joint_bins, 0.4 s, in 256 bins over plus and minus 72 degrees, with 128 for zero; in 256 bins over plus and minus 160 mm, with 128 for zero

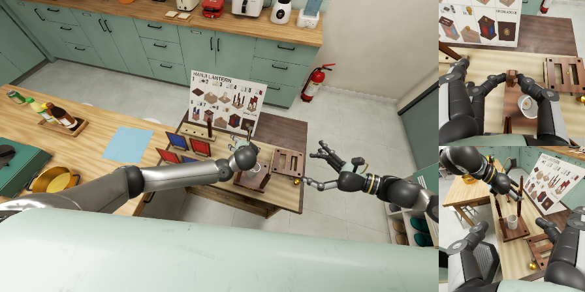R joints 30 94 -80 117 7 34 139, 400 -285 305, 42 83 -37, 90 -44 2, 85, tips 0 -52 145, 23 100 131, 0 50 147, -23 100 131. L joints 34 14 -80 97 22 -73 139, 541 -81 194, 68 -13 -72, -20 -98 -2, 12, tips 0 15 144, 23 -78 145, 0 -15 146, -23 -78 145. Torso joints 919. Base. Head 6 58. Camera 122 4 851, 52 5 -85, 10 -100 0

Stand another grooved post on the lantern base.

128 128 128 128 128 128 128 172 128 128 128 128 128 128 128 128 128 128 128 128 127 128 127 126 129 130 128 0 128 128 128 128 128 128 128 128 128 128 128 128 128 128 128 128 128 128
